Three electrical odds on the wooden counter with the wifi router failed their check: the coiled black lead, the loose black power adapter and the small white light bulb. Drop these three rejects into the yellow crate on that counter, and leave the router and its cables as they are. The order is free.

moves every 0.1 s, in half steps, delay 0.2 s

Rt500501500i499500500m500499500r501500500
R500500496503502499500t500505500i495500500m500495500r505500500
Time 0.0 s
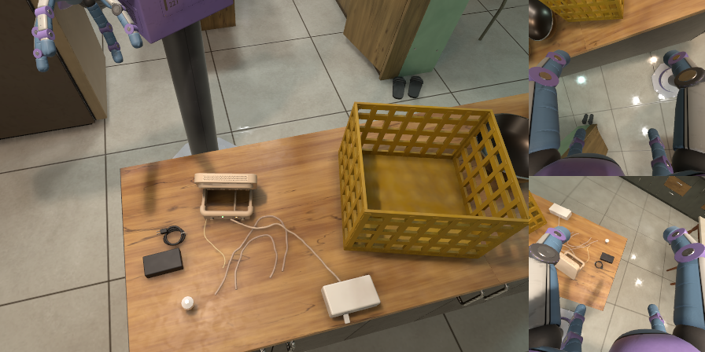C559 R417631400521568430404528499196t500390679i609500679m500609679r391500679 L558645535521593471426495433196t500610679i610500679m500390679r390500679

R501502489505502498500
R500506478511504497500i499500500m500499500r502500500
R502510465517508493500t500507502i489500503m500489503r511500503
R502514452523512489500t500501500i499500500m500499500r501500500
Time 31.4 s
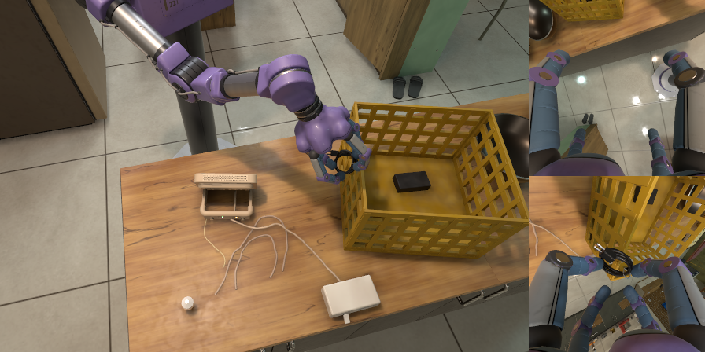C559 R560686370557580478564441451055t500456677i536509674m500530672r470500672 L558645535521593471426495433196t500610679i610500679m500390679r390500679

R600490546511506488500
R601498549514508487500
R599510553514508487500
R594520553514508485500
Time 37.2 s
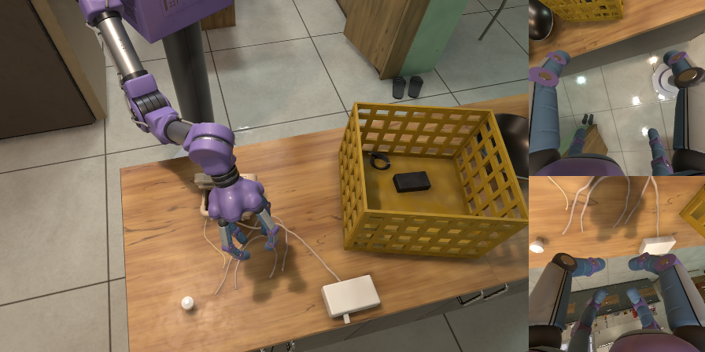C559 R500715330532584456577450461062t500459679i541500679m500540679r460500679 L558645534521593470426495433196t500610679i610500679m500390679r390500679

R407550462493498510500
R411550464493498510500
R420550468493498510500
R429548473494498508500
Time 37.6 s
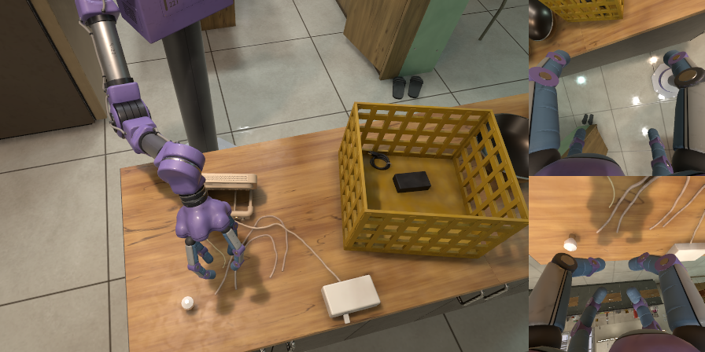C559 R479725322526583451581454465062t500459679i541500679m500540679r460500679 L558645534521593470426495433196t500610679i610500679m500390679r390500679

R439544478495500506500
R450542484495500506500
R460536486497498505500
R469530491498498504500
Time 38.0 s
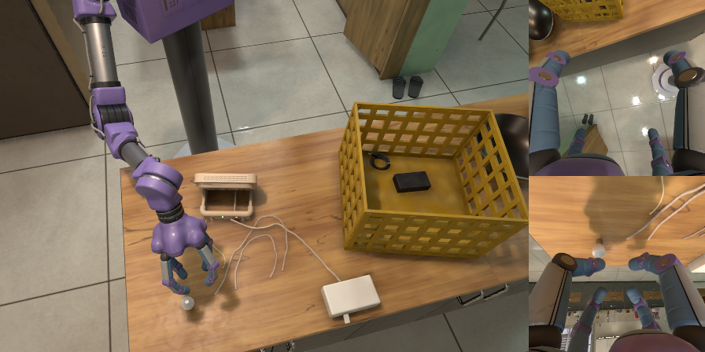C559 R464735316522582448584457468062t500459679i541500679m500540679r460500679 L558645534521593470426495433196t500610679i610500679m500390679r390500679

R477522493498500504500
R486516497
R493508496
R496504498
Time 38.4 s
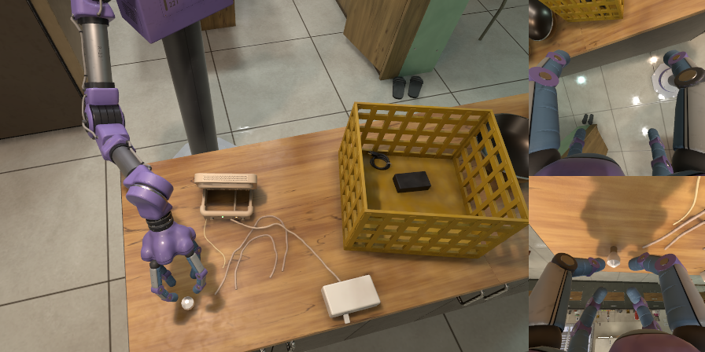C559 R456741313520582447586459469062t500459679i541500679m500540679r460500679 L558645535521593471426495433196t500610679i610500679m500390679r390500679

hold
hold
hold
R503512495
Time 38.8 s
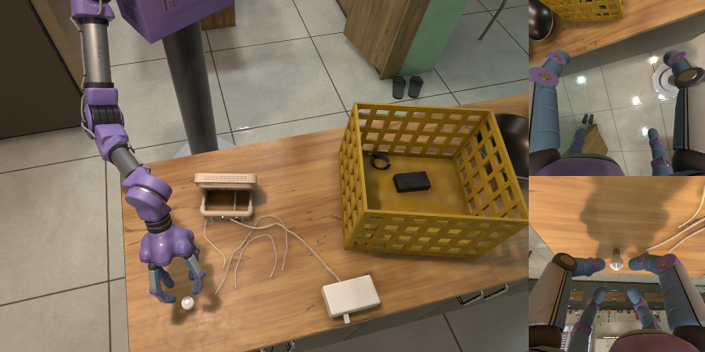C559 R456743313520582447586459469062t500459679i541500679m500540679r460500679 L558645535521593471426495433196t500610679i610500679m500390679r390500679

R505526487
R506540479
R508544475
R508542475
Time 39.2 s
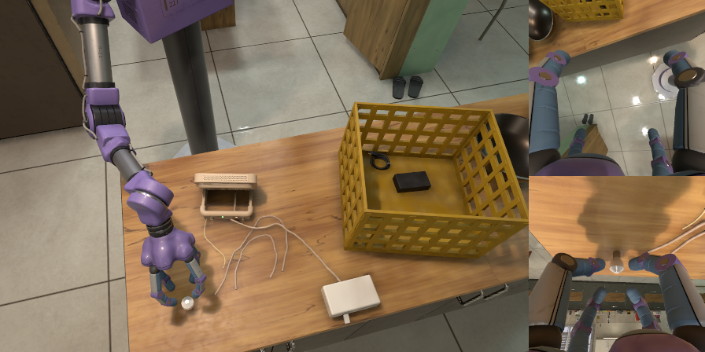C559 R456746311520582447586460469062t500459679i541500679m500540679r460500679 L558645535521593471426495433196t500610679i610500679m500390679r390500679

R506536479
R505526485
R505518491
hold
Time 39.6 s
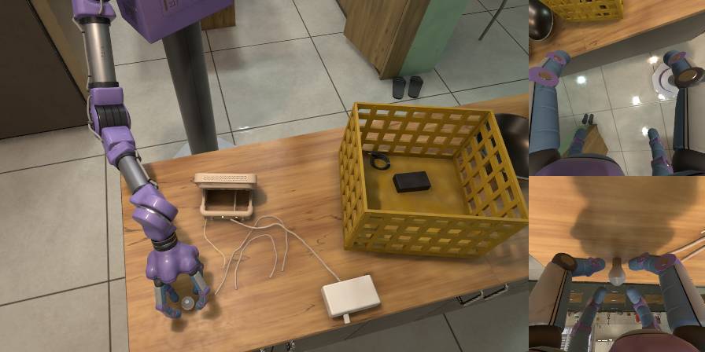C559 R458755306520582447586460469062t500459679i541500679m500540679r460500679 L558645535521593471426495433196t500610679i610500679m500390679r390500679

R501502498
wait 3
Rt500503499i497500499m500497499r502500499
R498500499t500506498i492500498m500492498r507500498
Rt500502499i497500499m500497499r502500499
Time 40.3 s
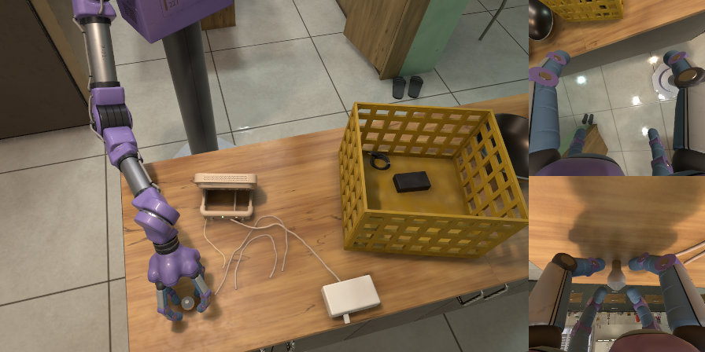C559 R458756305520582447586459469062t500459679i541500679m500540679r460500679 L558645535521593471426495433196t500610679i610500679m500390679r390500679

Rt500504499i494500498m500494498r506500498
Rt500499500i500500501m500500501r499500500
Rt500503499i495500499m500495499r505500499
Rt500502501i499500501m500499501r500500502
Rt500502501i498500501m500498501
Rt500502502i498500502m500498502r501500502
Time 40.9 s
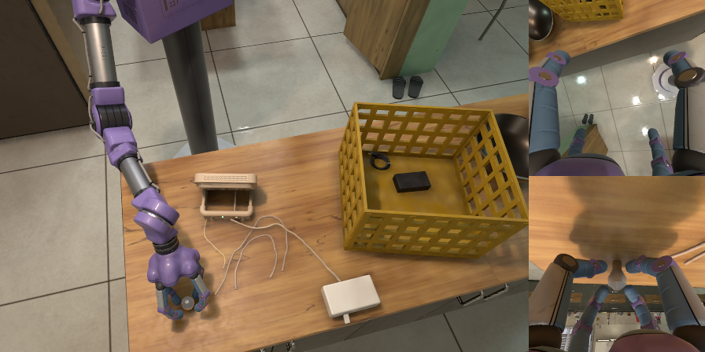C559 R458756305520582447586459469049t500465677i534500677m500533677r466500677 L558645535521593471426495433196t500610679i610500679m500390679r390500679

Rt500503501i497500501m500497501r504500501
Rt500504500i495500500m500495500r505500500
Rt500506500i494500500m500494500r506500500
Rt500505500i495500500m500495500r506500500
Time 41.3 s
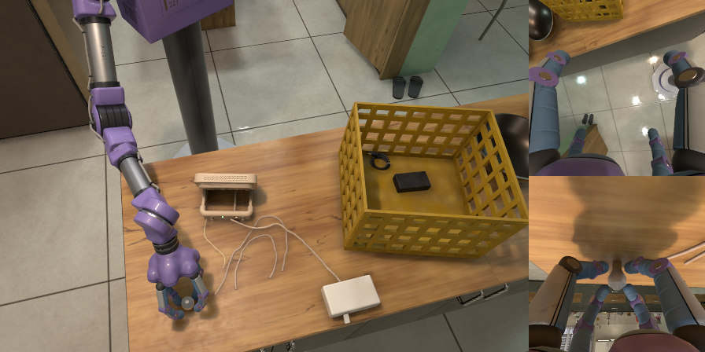C559 R458756305520582447586459469044t500468679i531500679m500531679r467500679 L558645535521593471426495433196t500610679i610500679m500390679r390500679

Rt500505500i495500500m500495500r505500500
Rt500505500i494500500m500494500r506500500
Rt500505500i494500500m500494500r506500500
Rt500501499i498500499m500498499r502500499
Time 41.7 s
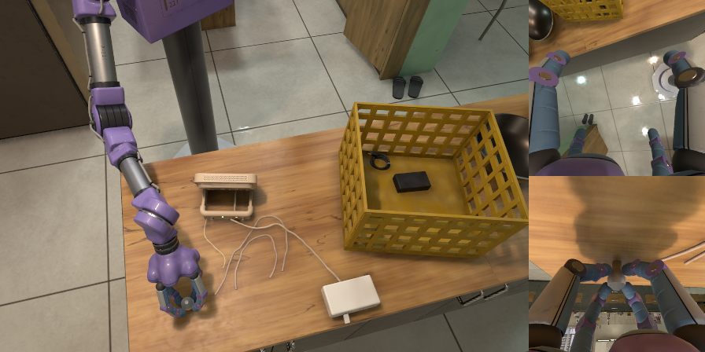C559 R458756305520582447586459469032t500474679i525500679m500525679r474500679 L558645535521593471426495433196t500610679i610500679m500390679r390500679

Rt500504497i493500496m500492496r507500496
Rt500508495i487500492m500487492r512500493
Rt500511494i484500491m500484491r515500492
Rm500485492
